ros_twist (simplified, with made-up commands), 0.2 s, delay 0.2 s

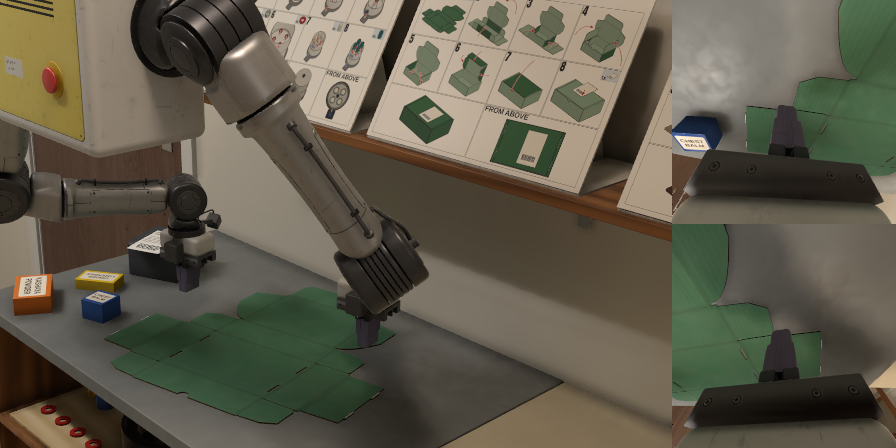R 415 -137 68, 0 0 -100, 23 -97 0, 0. L 323 256 69, 0 0 -100, 22 -97 0, 0. Base. Camera -735 -1294 855, 64 69 -34, 74 -68 1

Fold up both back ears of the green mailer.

right_twist: {linear: {x: 0.002, y: 0.002, z: -0.119}, angular: {x: 0.00, y: 0.00, z: 0.00}}
right_gripper: {position: 0.000}
left_twist: {linear: {x: 0.005, y: 0.000, z: -0.114}, angular: {x: 0.00, y: 0.00, z: 0.00}}
left_gripper: {position: 0.000}
cmd_vel: {linear: {x: 0.000, y: 0.000}, angular: {z: 0.00}}
